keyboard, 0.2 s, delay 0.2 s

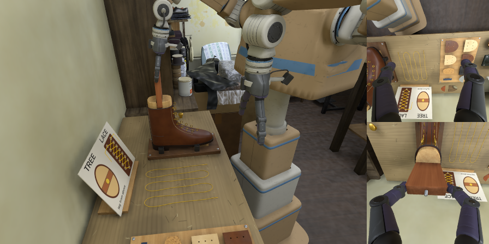R -119 267 819, -20 98 0, 7 2 -100, 67, tips 0 -44 146, 0 39 146. L 168 307 490, 0 100 1, 8 1 -100, 126, tips 0 75 146, 0 -74 147. Base. Camera 642, -2 51 86, 100 5 0

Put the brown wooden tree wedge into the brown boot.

R> f31 x15
